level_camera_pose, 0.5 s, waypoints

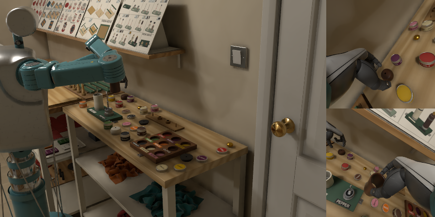R -259 418 1645, -13 97 21, 85 0 52, 31, tips 15 15 124, 15 77 125, 6 45 63. L -289 571 2013, 2 99 -15, -99 0 -14, 35, tips 14 -13 124, 15 -81 126, 6 -44 74. Base. Camera 656, -1 34 94, 100 4 0
R435605661487597521585500552031t500500500i500500500m500500500 L428643753502599485401500486035t500500500i500500500m500500500 B500500500

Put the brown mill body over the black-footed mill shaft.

R422605673487597520584500555015t501508499i501492499m500499501
